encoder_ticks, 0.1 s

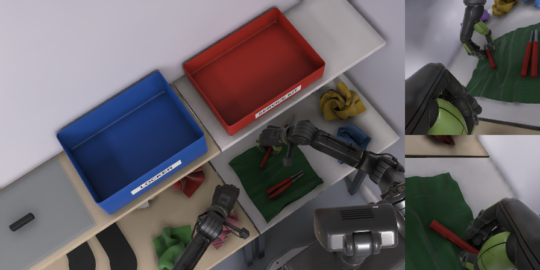R joints 25 24 -31 100 36 -71 1, 494 -106 26, -3 4 -100, 82 57 0, 17, tips 15 31 124, 21 63 125, 4 63 125, -12 63 121, -28 66 110. L joints 62 60 -90 123 47 -28 22, 405 102 89, 15 -21 -97, -55 79 -25, 0, tips 21 -44 80, 17 -48 125, 7 -44 75, -10 -40 66, -22 -38 60. Torso joints 427. Base. Camera -57 321 1932, 36 -13 -92, -55 -83 -10
2332,2319,1690,3185,2463,1243,2058,17,15,31,124,21,63,125,4,63,125,-12,63,121,-28,66,110,2750,2733,1029,3447,2578,1732,2303,0,21,-44,80,17,-48,125,7,-44,75,-10,-40,66,-22,-38,60,427,0,0,2048

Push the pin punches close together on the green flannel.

2332,2319,1688,3180,2466,1248,2050,17,15,31,124,21,63,125,4,63,125,-12,63,121,-28,66,110,2750,2733,1028,3447,2578,1732,2303,0,22,-44,80,17,-49,125,6,-43,75,-10,-40,66,-22,-38,60,427,0,0,2048
